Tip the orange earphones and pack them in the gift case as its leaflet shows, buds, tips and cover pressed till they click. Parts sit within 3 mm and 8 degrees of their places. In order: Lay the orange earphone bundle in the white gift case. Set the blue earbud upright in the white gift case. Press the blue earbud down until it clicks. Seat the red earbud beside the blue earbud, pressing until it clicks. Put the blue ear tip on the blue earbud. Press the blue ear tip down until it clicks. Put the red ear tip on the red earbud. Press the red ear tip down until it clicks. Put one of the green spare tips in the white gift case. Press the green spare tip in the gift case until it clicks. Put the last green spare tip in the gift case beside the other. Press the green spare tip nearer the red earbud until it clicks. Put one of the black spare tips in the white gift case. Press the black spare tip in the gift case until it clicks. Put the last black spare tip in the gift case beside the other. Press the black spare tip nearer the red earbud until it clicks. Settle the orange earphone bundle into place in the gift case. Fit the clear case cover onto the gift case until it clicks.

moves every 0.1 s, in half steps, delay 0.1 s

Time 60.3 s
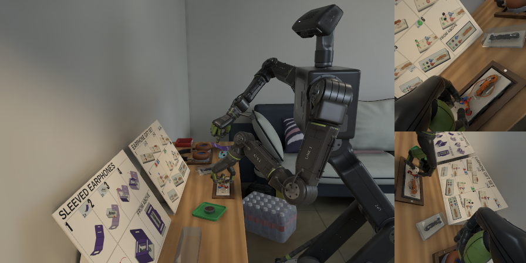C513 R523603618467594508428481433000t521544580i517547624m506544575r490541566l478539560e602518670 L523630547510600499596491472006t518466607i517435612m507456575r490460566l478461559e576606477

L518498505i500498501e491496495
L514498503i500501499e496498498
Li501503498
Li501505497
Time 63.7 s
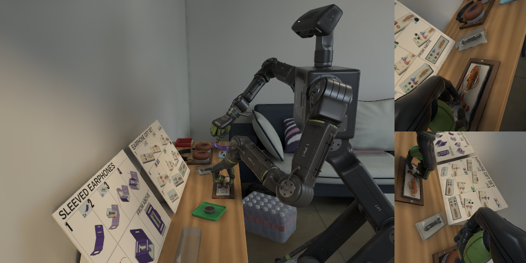C513 R522603618468594508428481433000t521544580i517547624m506544575r490541566l478539560e602518670 L524633546507600494574491434003t518466607i518439608m507456575r490460566l478461559e570601466

L504502502
L507502504
L509502505
L511500504i500500501
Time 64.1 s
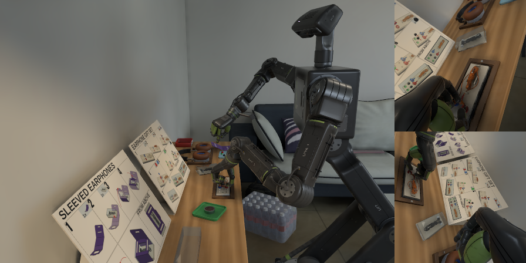C513 R522603618467594508428481433000t521544580i517547624m506544575r490541566l478539560e602518670 L524633547506600494575491434003t518466607i518440607m507456575r490460566l478461559e570601466

L513500501
L513500498
L508500498
hold
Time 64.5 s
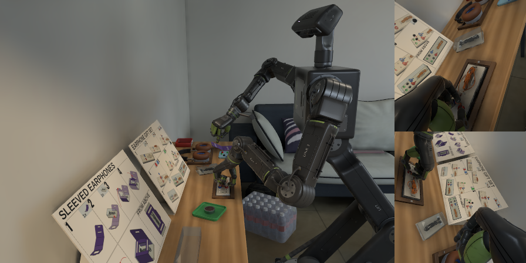C513 R522603618467594508428481433000t521544580i517547624m506544575r490541566l478539560e602518670 L526633548506600494575491434003t518466607i518439608m507456575r490460566l478461559e571602466

hold
hold
hold
hold
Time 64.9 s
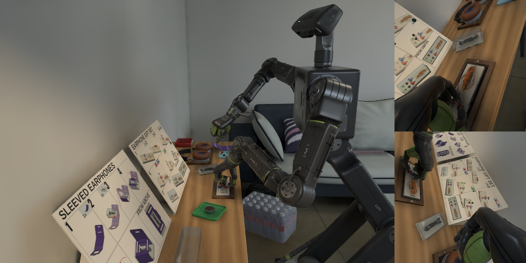C513 R522603618468594508428481433000t521544580i517547624m506544575r490541566l478539560e602518670 L526633548507600494574491434003t518466607i518439608m507456575r490460566l478461559e571602466

L496492500
L488488500
L479490500
L478494499
